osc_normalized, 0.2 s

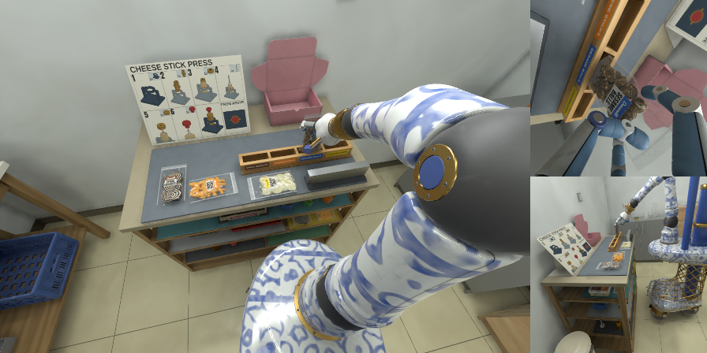R 534 -1 958, 65 14 -75, 72 19 67, 62, tips 0 28 103, 39 22 146, -39 22 147. Base. Camera 12 154 1437, 58 2 -82, 4 -100 0

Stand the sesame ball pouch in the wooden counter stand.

[0.000, 0.000, 0.000, 0.000, 0.000, 0.000, 0.15, 0.000, 0.000, 0.000, 0.000, 0.000, 0.000, 0.000, 0.000, 0.000, 0.000, 0.000, 0.000]
